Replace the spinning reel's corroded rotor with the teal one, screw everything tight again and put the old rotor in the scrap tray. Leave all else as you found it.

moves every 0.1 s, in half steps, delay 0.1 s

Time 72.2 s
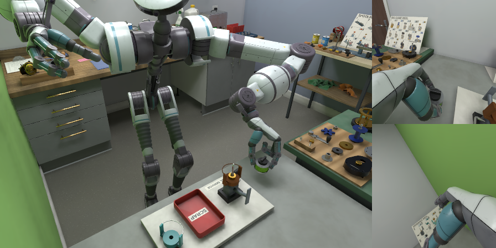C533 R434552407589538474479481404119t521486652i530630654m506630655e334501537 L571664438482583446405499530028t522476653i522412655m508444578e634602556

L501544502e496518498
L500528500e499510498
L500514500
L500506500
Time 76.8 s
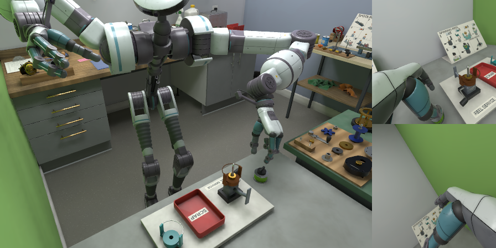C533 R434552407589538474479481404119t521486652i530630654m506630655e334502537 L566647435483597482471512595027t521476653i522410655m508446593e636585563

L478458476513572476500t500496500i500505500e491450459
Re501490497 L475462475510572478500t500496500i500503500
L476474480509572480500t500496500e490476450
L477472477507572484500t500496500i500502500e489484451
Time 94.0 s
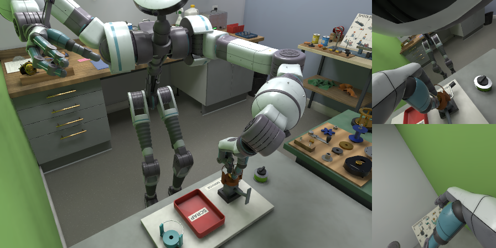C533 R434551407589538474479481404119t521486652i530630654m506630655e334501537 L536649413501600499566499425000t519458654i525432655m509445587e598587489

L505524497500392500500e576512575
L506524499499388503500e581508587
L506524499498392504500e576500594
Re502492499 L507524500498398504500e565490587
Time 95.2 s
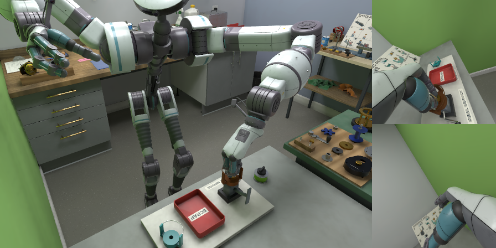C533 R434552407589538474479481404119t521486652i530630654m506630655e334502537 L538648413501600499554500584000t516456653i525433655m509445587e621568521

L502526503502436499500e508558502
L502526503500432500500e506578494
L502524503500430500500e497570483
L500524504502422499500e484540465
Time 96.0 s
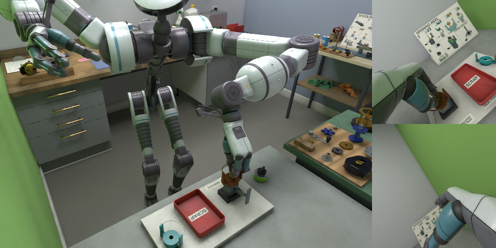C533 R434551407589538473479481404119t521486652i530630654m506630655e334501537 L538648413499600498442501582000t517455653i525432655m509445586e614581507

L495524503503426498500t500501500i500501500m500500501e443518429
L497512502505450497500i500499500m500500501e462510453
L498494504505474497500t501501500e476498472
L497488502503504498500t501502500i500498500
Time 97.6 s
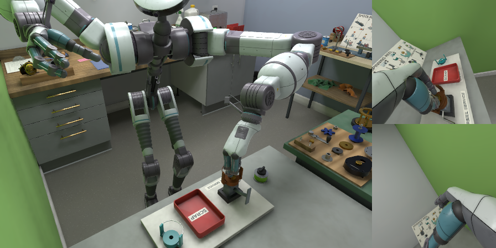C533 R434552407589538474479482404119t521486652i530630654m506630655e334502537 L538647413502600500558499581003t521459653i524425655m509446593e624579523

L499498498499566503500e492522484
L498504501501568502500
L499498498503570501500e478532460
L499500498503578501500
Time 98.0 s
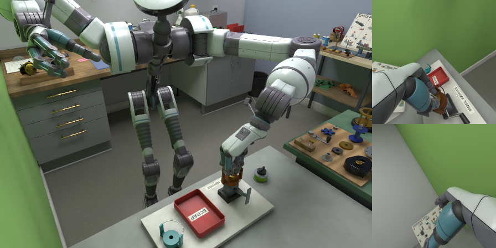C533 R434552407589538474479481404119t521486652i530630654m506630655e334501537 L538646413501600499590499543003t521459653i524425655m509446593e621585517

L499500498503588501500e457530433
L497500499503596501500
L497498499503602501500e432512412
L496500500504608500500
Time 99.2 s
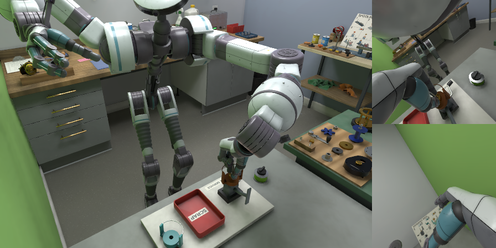C533 R434552408589538474479481404119t521486652i530630654m506630655e334502537 L537648413500600499541499409000t521457654i524428656m509446593e593586484

Lm500500496
Li501505499
Lm500500496
L502522499502496499500
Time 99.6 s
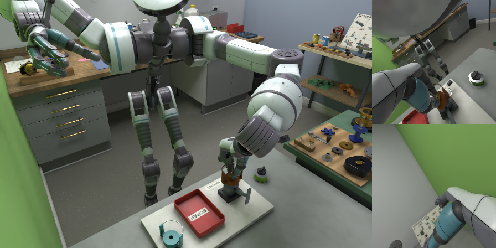C533 R434552407589538474479481404119t521486652i530630654m506630655e334502537 L537649413500600499540499409000t521457653i524428655m509446589e593586484

L502522499502488499500
L502522499503470501500
L503522498501448502500m500500498e533516527
L503522498500422500500e552514548
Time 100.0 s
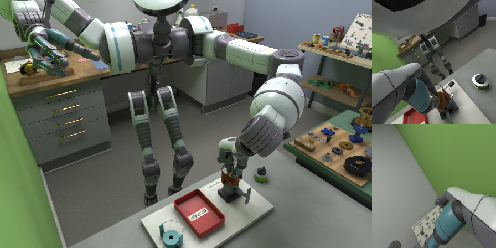C533 R434552407589538474479481404119t521486652i530630654m506630655e334502537 L537649413501600499559499419000t520457653i525429655m509446587e596586487

L503522498500400500500e570514569
L506522499499390503500e581512587
L506522499499390503500e580504592
L506522499499394503500e572496592
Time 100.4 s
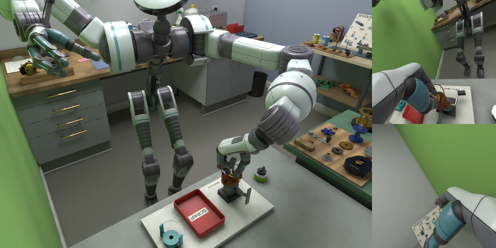C533 R434551407589538474479481404119t521486652i530630654m506630655e334501537 L537649413503600500598498482000t518457653i525429655m509446585e610586502

L507522500498400504500e562486586
Re501502502 L505522501498412504500e548478571
L505522501498422504500e535468558
L504522502499428503500e524464544
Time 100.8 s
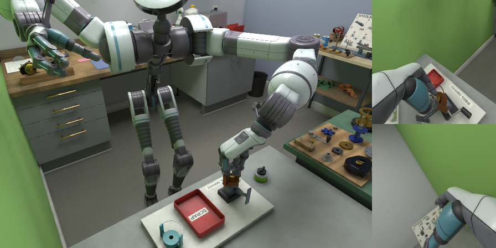C533 R434552407589538474479481404119t521486652i530630654m506630655e334501537 L537648413502600500588499547000t518457652i525429655m509446585e620579516

L504522502499434503500e515458533
L504522502499440503500e505456520
L502522503500442500500e505466516
L503524505500442500500e506498510
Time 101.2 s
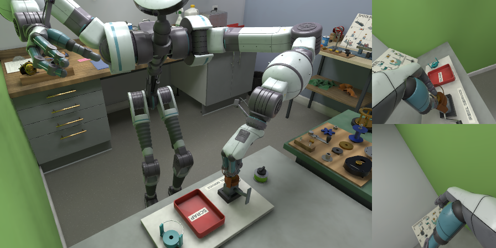C533 R434551407589538474479481404119t521486652i530630654m506630655e334501537 L537648413501600500559500581000t517456652i525429655m509446585e621569521

Re503494501 L503524505500438500500e509536506
L503524505502434499500e509568499
Re498506501 L502524503500430500500e503578489
L502524503500424500500e489556474
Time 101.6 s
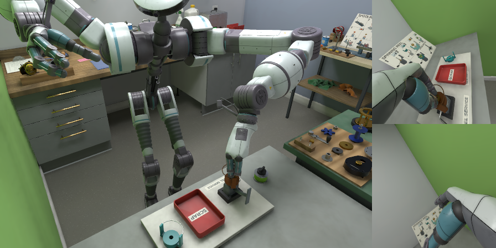C533 R434552407589538474479482404119t521486652i530630654m506630655e334502537 L538648413500600499515501599000t517455652i525428655m509446585e623579521

L501524502502416499500e474526453
L499524503502408499500t504497500e459516433
L498524504502398499500e446512418
L498524504503396498500e436512410
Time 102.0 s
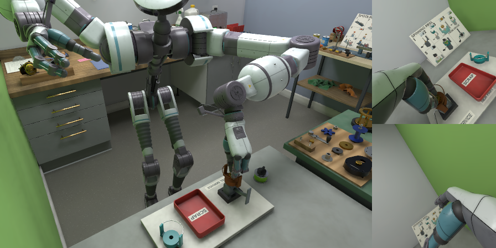C533 R434551407589538473479481404119t521486652i530630654m506630655e335501537 L538648413499600498451501587000t518455652i525429655m509446585e616581510

L498524504503414498500t504499500i500502499m500500502e441516423
L497520502502438496500t504502501i500499500m500500506e453516442
L497502502503464498500t504504501i499497500m500500507e469504465
L498488501503488498500i499497500
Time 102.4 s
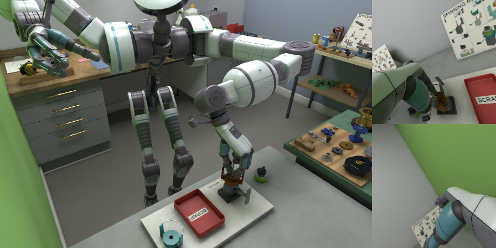C533 R434552407589538474479481404119t521486652i530630654m506630655e334501537 L538648413500600499416500555000t519456653i524427655m509446590e607583498

L500486500503518498500t503504501i499498500
L500492500502548499500t501501500m500500501e532488537
L501496502500580500500e551490565
L503498501501600502500t499500500
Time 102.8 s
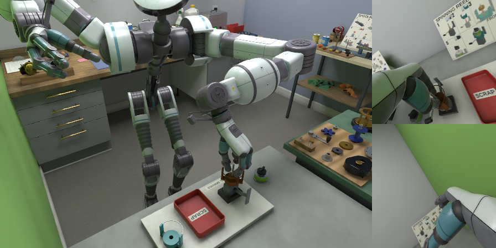C533 R434552407589538474479482404119t521486652i530630654m506630655e334501537 L537647413501600501439500579003t522459653i524425655m509446593e612580505

L504498500499604503500e561498589
L502500499498600504500e551492579
L501498497499588505500e534484559
L499498498500576504500
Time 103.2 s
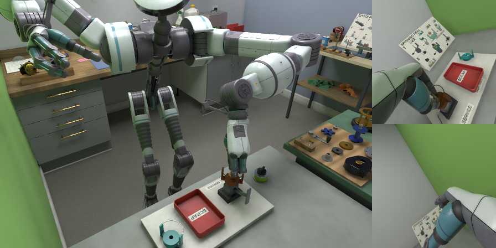C533 R434552407589538474479482404119t521486652i530630654m506630655e334502537 L538647413502600501506499600003t521459653i524425655m509446593e622578519

L502496499500572504500
L502500499500568504500
L502496496499566505500
L499500498500564504500e501518497
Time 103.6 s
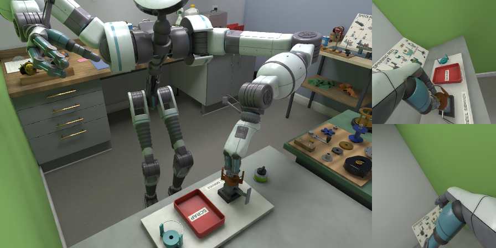C533 R434552407589538474479481404119t521486652i530630654m506630655e334501537 L538646413502600500555499584003t521459653i524425655m509446593e624580523

Re500502500 L500500500499564503500e493510485
L499498498501568502500
L499494498501570502500
L498504501504574502500e474536453
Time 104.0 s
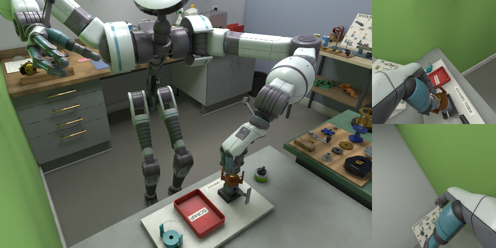C533 R434552407589538473479481404119t521486652i530630654m506630655e334501537 L537646413501600499588499547003t521459653i524425655m509446593e621585518

L499500498503582501500
L499498498503592501500e450524430
L497496499503600501500
L497498499503608501500e425506408
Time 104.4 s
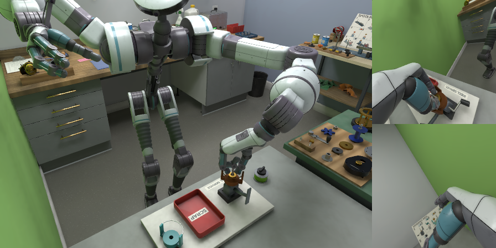C533 R434551407589538473479481404119t521486652i530630654m506630655e335500537 L538646413500600498598500483003t521459653i524425655m509446593e612590504

L497504502503612498500
L497498499502612496500e416490413
L496500500502596496500e428482432
L497504499502572496500t500499500i500501500e445468452
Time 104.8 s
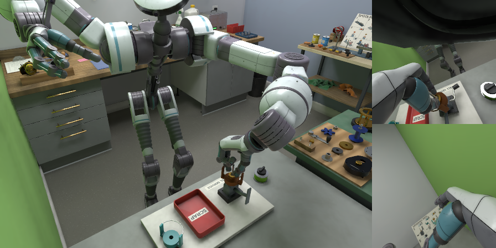C533 R434552407589538474479482404119t521486652i530630654m506630655e335501537 L537647413499600499557499418003t521459653i524425655m509446593e597590488

L500514500502542496500t500496500i501505500e466472471
L501526502502518496500t500495500i501506500e484492486
L501524502t500495500i501506500e495506496
L503522501t501494500i500501499e497508499
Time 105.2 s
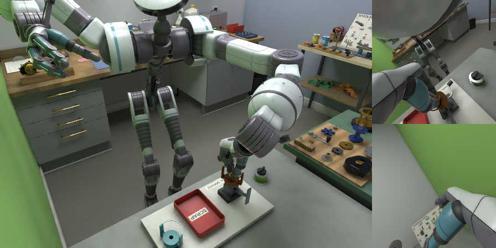C533 R434552408589538474479481404119t521486652i530630654m506630655e334502537 L537648413500600499540499408000t520457654i524428656m509446593e592586484

Lt501497499i500504499
Lt502495498i501506498m500500498
Lm500500496
L502522499503496501500t502495499
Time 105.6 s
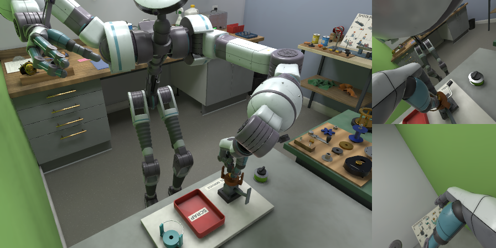C533 R434552407589538474479481404119t521486652i530630654m506630655e335500537 L537648413501600499540499408000t520457653i524428655m509446591e592586484

L503522498503494501500m500500496
L503522498501478502500
L503522498500458500500
L503522498500432500500m500500498e545514538
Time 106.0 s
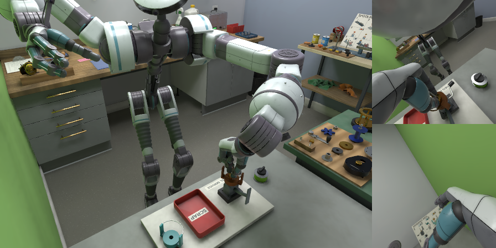C533 R434552407589538474479481404119t521486652i530630654m506630655e335500537 L537648413501600499555499416000t519457653i524429655m509446587e595587487

L503522498501406502500e565512561
L506522499501392502500e577512577
L506522499499388503500e581508587
L506522499500392504500e575500592
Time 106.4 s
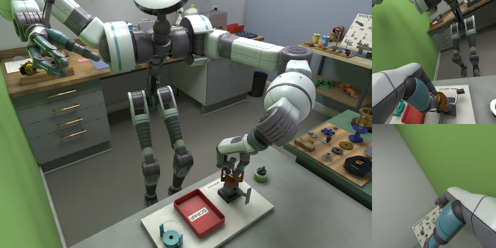C533 R434552407589538474479481404119t521486652i530630654m506630655e334502537 L537648413503600500597497475000t518457653i525429655m509446586e609586501

Re502496499 L507522500499398505500e565490587
L507522500498408504500e552482574
L507522503498418504500e539478560
L504522502499426503500e527466549
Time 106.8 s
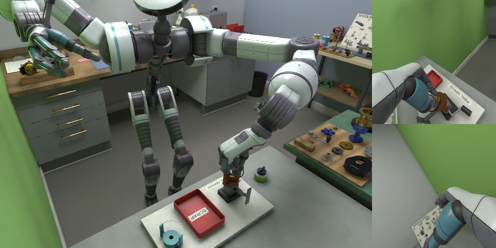C533 R434552407589538474479481404119t521486652i530630654m506630655e334502537 L537648412502600500591498542000t517456653i525430655m509446586e619580515

L504522502499432503500e517456536
L504522502499438503500
L503522505499440503500
L503524505500442500500e506484513
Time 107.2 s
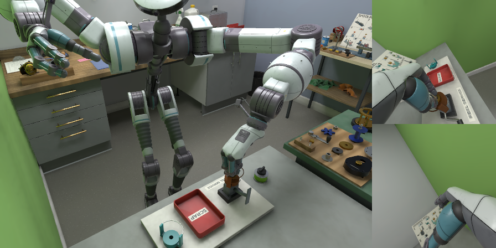C533 R434551407589538474479481404119t521486652i530630654m506630655e334501537 L537648412500600500562500579000t516455653i525430655m509446586e622570521

L503524505500442500500e508518505
Re500504500 L502524503500436500500e508556502
L502524503500432500500e506578494
Re502496499 L502524503500428500500e496568482
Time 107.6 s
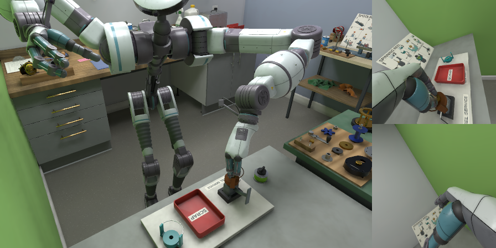C533 R434552407589538474479481404119t521486652i530630654m506630655e334502537 L538648413500600499521501598000t516455653i524430655m509446586e623577521

L500524504502418499500
L499524503502410499500
L498524504502402499500e451512424
L498524504502396499500e436508410
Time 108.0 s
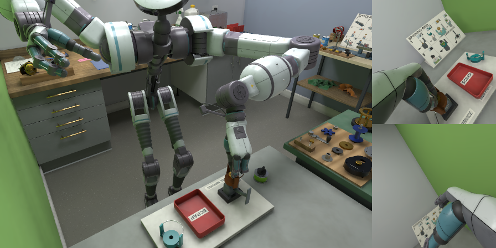C533 R434551407589538473479481404119t521486652i530630654m506630655e334501537 L538648413499600499457501590000t517454653i525430655m509446586e617582511

L498524504503406498500t504499500i500503499m500500501e437512416
L495524503503428498500t505502500i500499500m500500504e444516431
L497510502503454498500t504504501i499496500m500500507
L497492502503478498500t504505501i499495500
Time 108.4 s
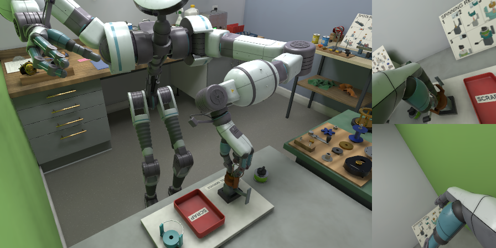C533 R434552407589538474479481404119t521486652i530630654m506630655e334501537 L538648413500600498417501556000t518455652i524429655m509446589e607583499

L498486501503506498500t504505501
L499488498502536499500i500497500
L502494499500568500500t501501500i500499500e541488552
L503498501500594500500t499500500
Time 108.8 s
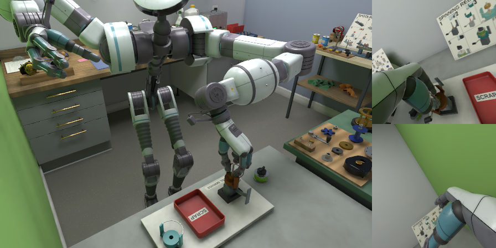C533 R434552407589538474479482404119t521486652i530630654m506630655e334501537 L537646413501600500433500574004t522459653i524425655m509446593e611581503

L503498501499604503500e564500590
L503502501500602504500e552498581
L502498499499594503500e542488568
L501498497498582504500e528486551
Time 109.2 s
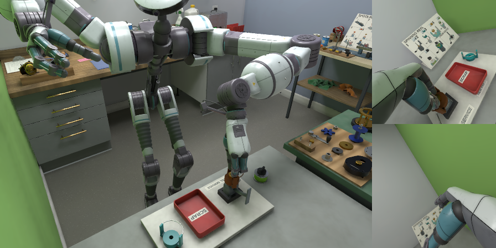C533 R434551407589538473479481404119t521486652i530630654m506630655e334501537 L538646413503600501501499600003t521459653i524425655m509446593e621579518

L500500500500572504500
L501496497500568504500
L502500499500566504500
L502498499500564504500
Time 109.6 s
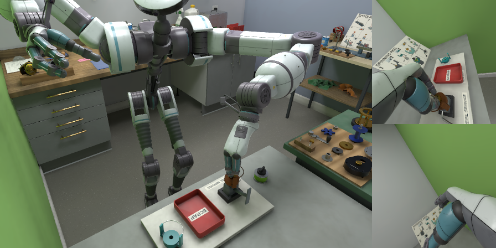C533 R434552407589538474479481404119t521486652i530630654m506630655e334501537 L538646413502600500550499586003t521459653i524425655m509446593e624580523

L499500498500564504500e498516492
Re500500500 L499500498502566503500e489514478
L499498498501570502500
L499496498501572502500
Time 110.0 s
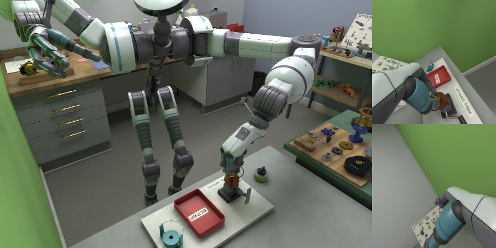C533 R434551407589538473479481404119t521486652i530630654m506630655e334501537 L538646413501600499585499552003t521459653i524425655m509446593e622584519

L497504499504578502500e467534445
L499500498503588501500
L497498499503598501500e442520421
L496498500504606500500
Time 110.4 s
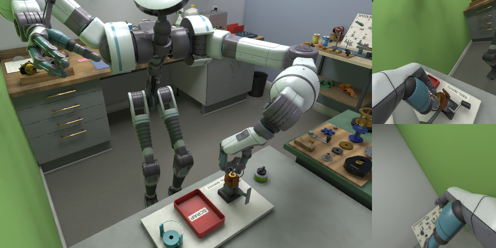C533 R434552407589538473479481404119t521486652i530630654m506630655e335501537 L538646413500600499600500490003t521459653i524425655m509446593e613590506

L496498500503610498500e419500406
L496500500503612498500
L497498499503604498500e422486426
L498504501502582496500e440472443
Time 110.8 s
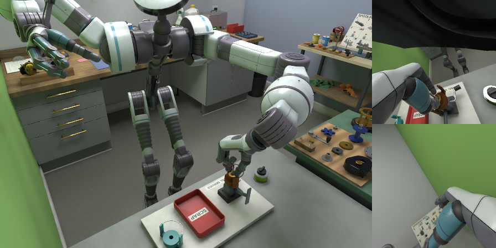C533 R434552407589538473479482404119t521486652i530630654m506630655e335500537 L537646413499600499562500422003t521459653i524425655m509446593e598591489

L500510500502556496500t500497500i500502500e459464464
L499524503502528496500t500495500i500504500e477484481
L500524500t500495500
L501522502t500495500i500499500
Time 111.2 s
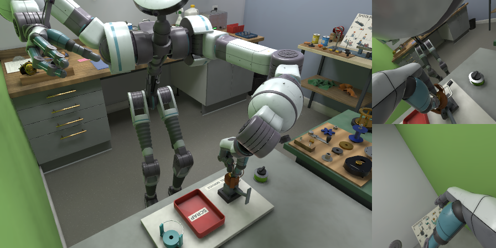C533 R434551407589538473479481404119t521486652i530630654m506630655e334500537 L537648413500600499540499408000t521457654i524426655m509446593e592586484

Lt500494500
hold
Lt501493499
L501522502503498501500t501496499i500502500
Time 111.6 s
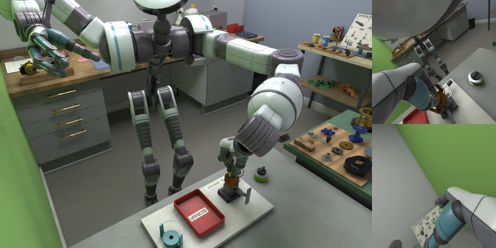C533 R434552407589538474479481404119t521486652i530630654m506630655e335501537 L537648413501600498540498408000t520454654i524425655m509446593e592586484

L501524502503496501500t501495498i500504499m500500497
L499522503503486501500m500501496
L500522500503466501500
L500522500503442501500m500500496e534516529
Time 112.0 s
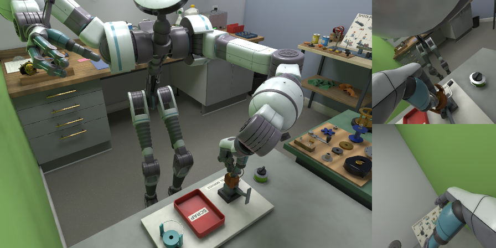C533 R434552407589538474479481404119t521486652i530630654m506630655e334501537 L537648413501600498551498414000t519454653i524426655m509446589e594587486

L503522501502416503500e556514550
L503522501502398503500e572514568
L504522500502390503500e579512583
L504520502499390503500e577504589
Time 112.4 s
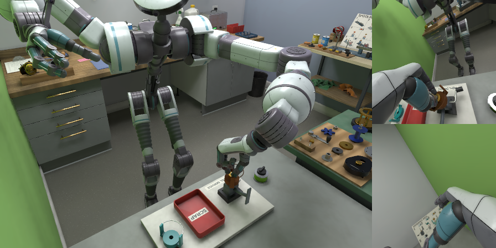C533 R434552407589538474479481404119t521486652i530630654m506630655e334502537 L537648413502600500594498467000t516452652i524427654m509446586e608587499

L504520502499396503500e570494591
L504520502499402505500e557486582
Re503498501 L503520501499414505500e543478567
L502520503499424505500e532470553
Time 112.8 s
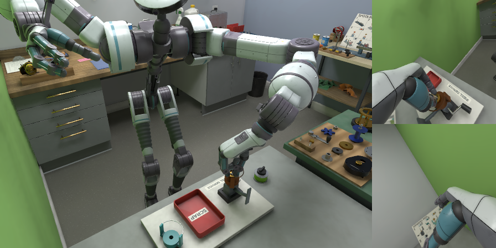C533 R434552407589538474479481404119t521486652i530630654m506630655e334500537 L537648412502600500593498537000t515451652i524426654m509446586e619581514

L502520503499430503500
L501520502499434503500
L501520502499438503500
L500520504499442503500
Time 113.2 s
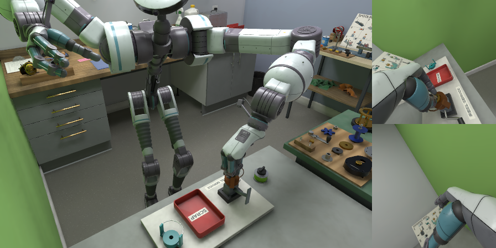C533 R434551407589538474479481404119t521486652i530630654m506630655e334501537 L538648413501600500565500576000t515451652i524426655m509446586e622571521

L500522504500444500500e504500507
Re498508501 L499522503500438500500e507542503
L499522503501432502500e504574495
Re502494499 L501522502500430500500e499576487
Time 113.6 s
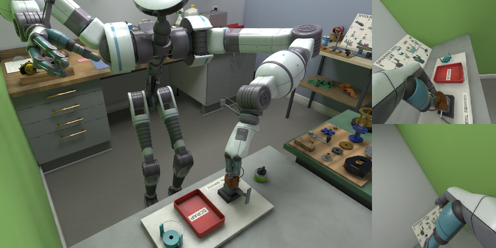C533 R434551407589538474479481404119t521486652i530630654m506630655e334501537 L538648413501600500525500597000t515451652i524426655m509446586e623576522

L501522502500424500500
L498522504500414500500
L498522501500406500500e460514435
L497522502502396499500e445510417
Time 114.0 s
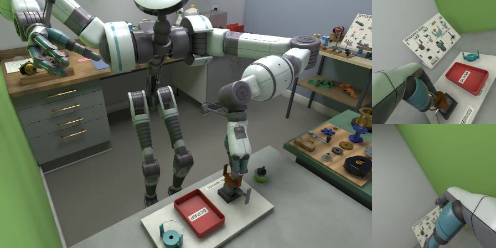C533 R434551407589538473479481404119t521486652i530630654m506630655e334501537 L538648413499600499465500594000t515450652i524426655m509446586e618582513

L497520502501398497500t504500501i500502500m500500499e438512414
L496520500501418497500t501500500i500501500m500500499e440514424
L497514499502444496500t500501500i500499500m500500501
L498496501503468498500m500500501
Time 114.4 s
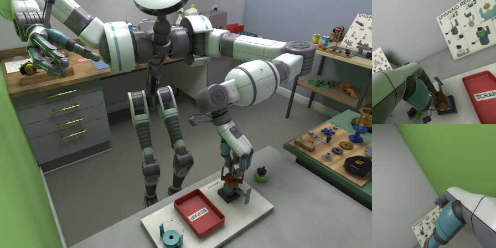C533 R434552407589538474479482404119t521486652i530630654m506630655e334501537 L538648413500600499418500558000t514450651i524425655m509446586e608584499

L500484500502486499500t502502501i500499500
L500484500t501502500
Lt501501500
Li500501500
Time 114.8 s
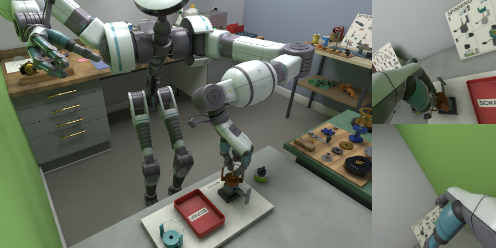C533 R434552407589538474479481404119t521486652i530630654m506630655e334501537 L538646414500600500415500553000t515452652i524424655m509446587e606583498

Lt501502500i500502500m500500501
L500498500t503507501i500499500m500500503
L500494500t504511501i499495500
L500486500500502500500t504506501i500498500m500500503
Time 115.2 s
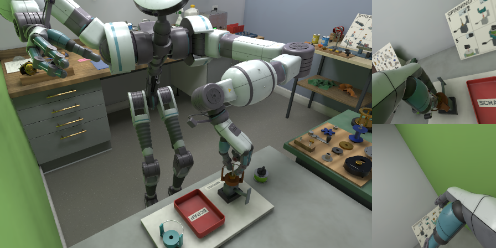C533 R434552407589538474479482404119t521486652i530630654m506630655e334501537 L538645414500600500415500553003t518458652i524424655m509446589e606583497

L500482500502512499500t503506501i499497500m500500503
L500480500501526497500t502502501e512478516
L499482498501540497500t501506501i499495500m500500502e521476527
L498486501502554496500t501502500i500498500e530482538
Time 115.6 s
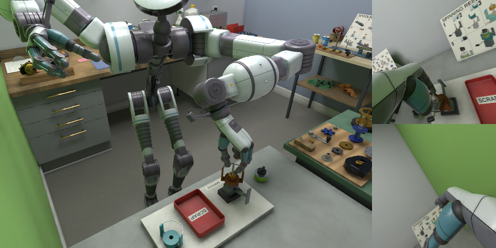C533 R434552407589538474479481404119t521486652i530630654m506630655e334501537 L537641413502600500426501567010t521464653i523420655m509446592e609579501

L500492500501564495500t500504500i499496500e539490549
L500494500501572495500t500501500i500499500e539494553
L500496500502574496500t500504500i499496500
L498494501502574496500t500501500i500499500
